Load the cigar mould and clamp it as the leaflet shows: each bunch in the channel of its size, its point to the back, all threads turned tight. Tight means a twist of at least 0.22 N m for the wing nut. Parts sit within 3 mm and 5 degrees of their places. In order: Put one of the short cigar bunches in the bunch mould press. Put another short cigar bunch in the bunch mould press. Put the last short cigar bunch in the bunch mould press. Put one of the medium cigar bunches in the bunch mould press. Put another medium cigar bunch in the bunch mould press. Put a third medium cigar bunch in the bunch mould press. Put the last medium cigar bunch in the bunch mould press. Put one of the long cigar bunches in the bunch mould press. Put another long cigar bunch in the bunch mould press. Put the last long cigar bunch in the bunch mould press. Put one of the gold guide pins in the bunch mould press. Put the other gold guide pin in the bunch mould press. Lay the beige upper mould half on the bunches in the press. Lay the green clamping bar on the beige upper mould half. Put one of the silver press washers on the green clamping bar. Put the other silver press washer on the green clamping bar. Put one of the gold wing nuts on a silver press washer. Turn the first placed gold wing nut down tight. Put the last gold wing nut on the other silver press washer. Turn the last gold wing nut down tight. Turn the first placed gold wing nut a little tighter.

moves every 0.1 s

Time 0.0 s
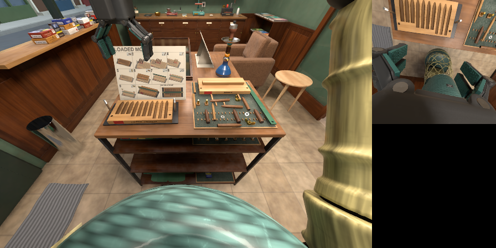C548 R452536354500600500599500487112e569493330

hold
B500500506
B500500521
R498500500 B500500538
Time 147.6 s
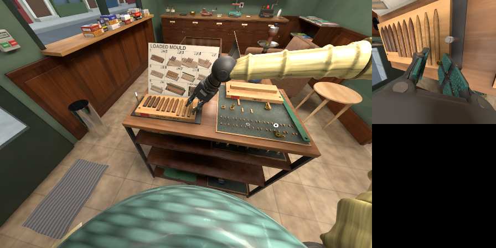C548 R504600374457588521574547452032e637527315

R500501501500499501500
hold
hold
R500500500
hold
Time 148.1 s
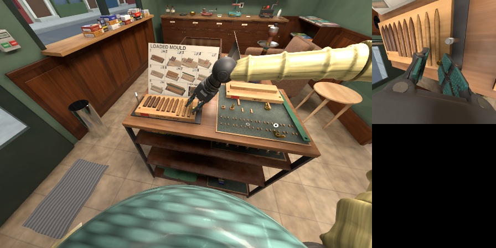C548 R504601374456587521574549453032e637528315

R500500500
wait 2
R500500499502501501500
R500502498505502502500
R500503497506501502500
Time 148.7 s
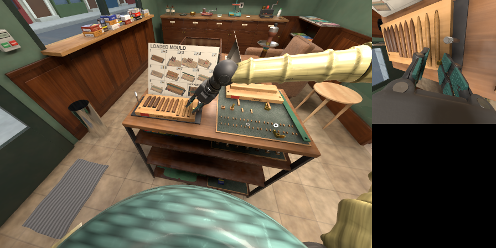C548 R504602374454585526572552455032e638528314

R500504498
R500505500
R500505501
R500505500
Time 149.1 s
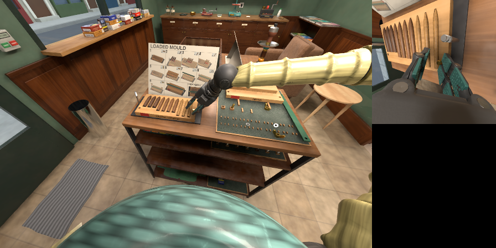C548 R504604374454585527572553455032e639528314

R499505500
R499505500
R500505500
R500506501
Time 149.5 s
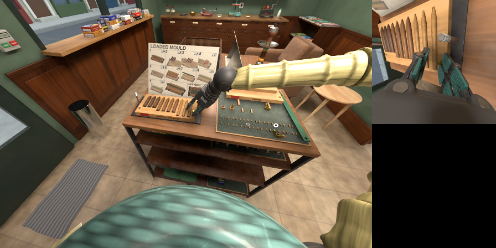C548 R504606373454585527572553456032e639529314

R500506501
R500504501
R500499500
hold
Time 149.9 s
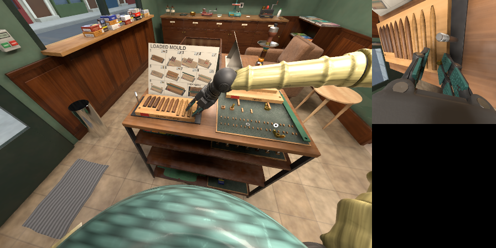C548 R504607373454585527572553455032e639530315

hold
R499500501
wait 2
R500500500
R501501500
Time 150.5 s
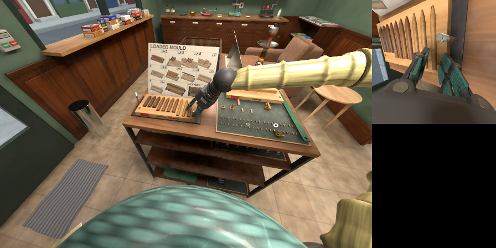C548 R504607373454585527572553455032e639530315

R502501499
R503501499
R504501498
R505501497
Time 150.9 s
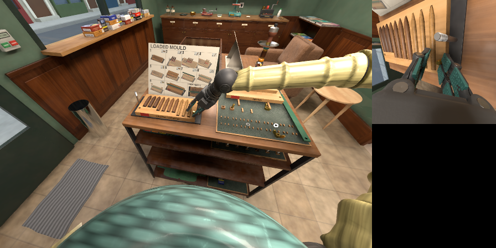C548 R505607373453584527572554456031e640530314

R505500497
R506499497
R506499497
hold
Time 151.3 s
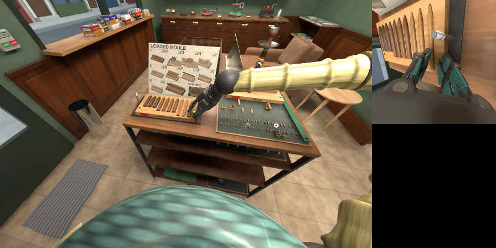C548 R506608372453584527571554456030e641531313

R506498498
hold
hold
hold
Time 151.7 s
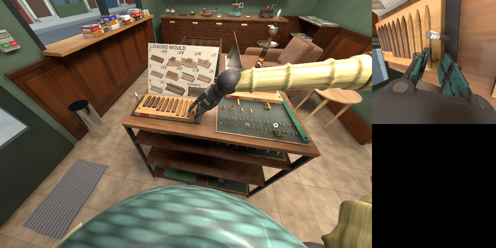C548 R507607372453584527572554456032e641531312

hold
R498500500
R498500500
hold
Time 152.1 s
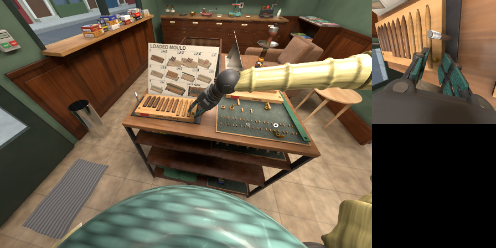C548 R506607372454584527572553456032e641530313

hold
hold
hold
R499498500
R499496500
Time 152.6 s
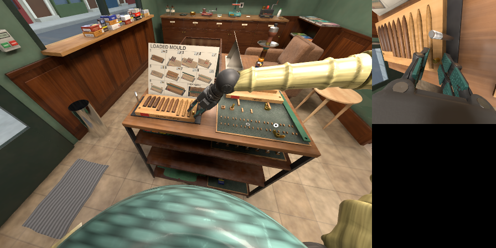C548 R506607372454585527572553456032e641530313

R500492500
R500490500
R500490500
R501490500500501500500
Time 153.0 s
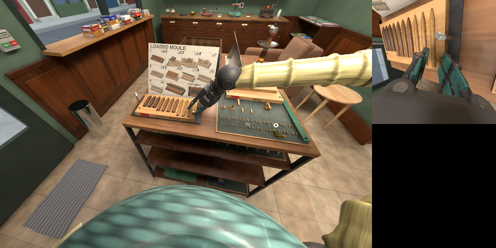C548 R506603372454585527572553455032e641528312

R506481502499506499500
R513472504498511497500
R525472508495521494500
R537480513492531492500
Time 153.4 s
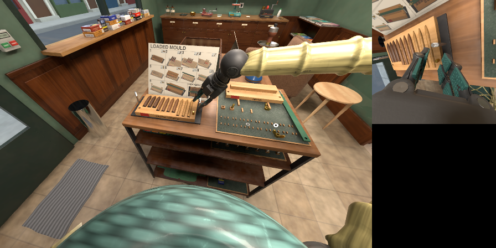C548 R515592375466589532562546436032e641520307

R547493517489539491500
R553505518486544492500
R555512519485546494500
R556514518484546496500
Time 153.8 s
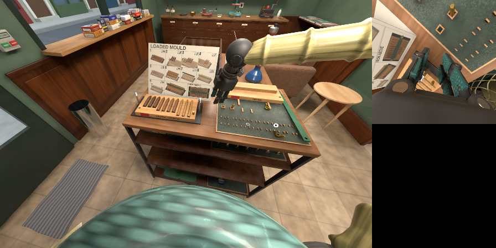C548 R538595383494597524511525404032e638511303

R555515517483545498500
R551514516484543500500e501506504
R541512514488536502500
R531509510491527502500
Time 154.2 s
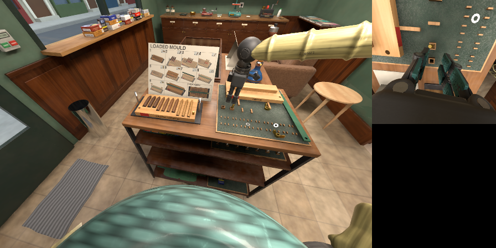C548 R558600389500600504454504411032e638513303

R519505506495516501500
R508502503498507500500
R502501501499503500500
hold
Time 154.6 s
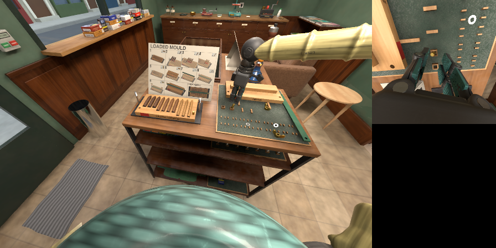C548 R562601390500600500445500417032e639514304

R500500500
hold
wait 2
R501499499
hold
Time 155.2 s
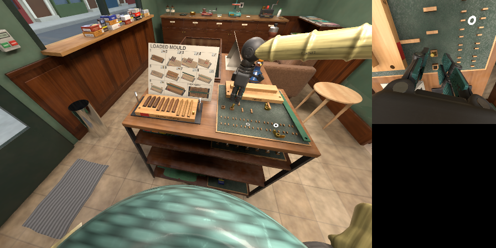C548 R562601390500600500445500417032e640514303

hold
R500500500
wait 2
R499499500
R498499501
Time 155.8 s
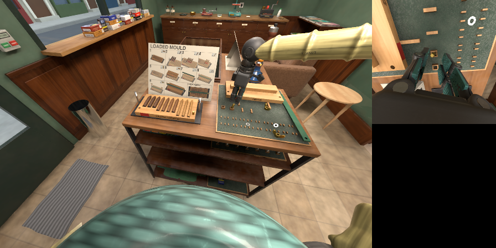C548 R562601390500600500445500417032e640514303

hold
R499500500
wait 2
R498505500500500500494
R498510500
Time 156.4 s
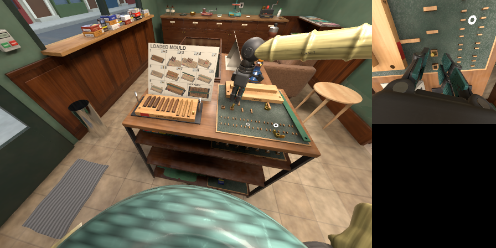C548 R562601390500600500445500417028e639514304

R498517500
R498520500
R498516500
R499509500
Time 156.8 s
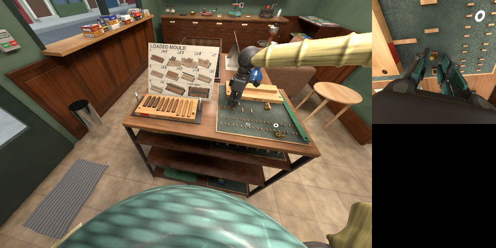C548 R561609390500600500445500417026e639517306

hold
hold
R500500500500499500474
hold
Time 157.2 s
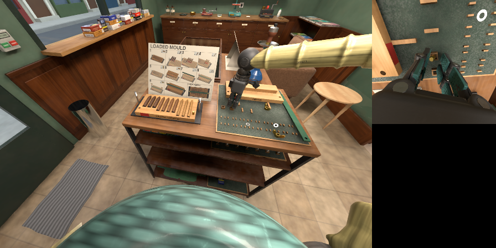C548 R561610390500600500445500416025e639517306

hold
hold
hold
hold
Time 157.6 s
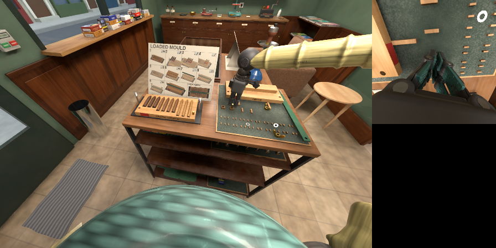C548 R561610390500600500446500416003e639517306

R498496500
R497490501501501500500
R491480503
R483471507500502500500
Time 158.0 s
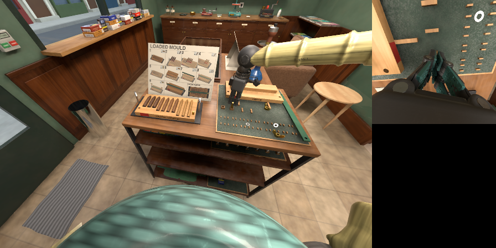C548 R560606391500600500445500417003e638515306

R469472513500503500500
R457480517500504500500
R447490520500505500500
R441496520500506500500
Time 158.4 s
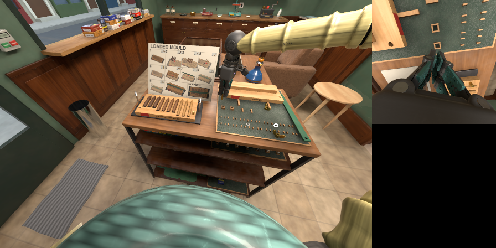C548 R542597398500600500440500420003e624509316

R438499517501506500500
R436500514501506501500
R435500510501506501500
R435500508501506501500
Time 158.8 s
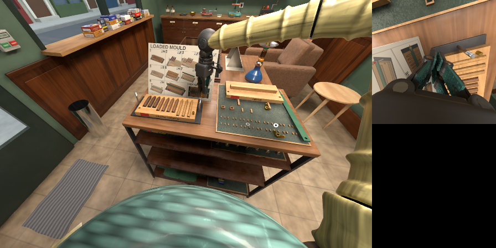C548 R515597404501600500433500426003e602507329

R434500504501506501500
R435500500501506500500
R435500496500507500500
R434500493500507501500
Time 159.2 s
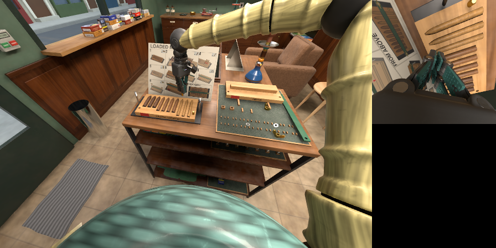C548 R486596405501600500426501433003e579505337

R436500489501506501500
R437500485501506501500
R438500482501506500500
R438501479500506500500e449496500
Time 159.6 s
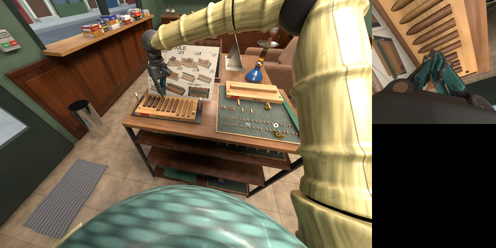C548 R458597399501600500420501441003e556505340

R441502477500506501500e452496498
R445504476500506501500
R455510478500505501500
R467515482500503501500
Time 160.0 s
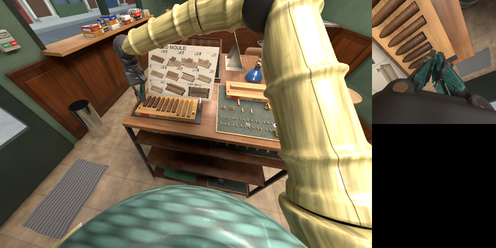C548 R434600389501600500415501448003e537505340

R481513489500502501500
R491508495
R498504498
hold
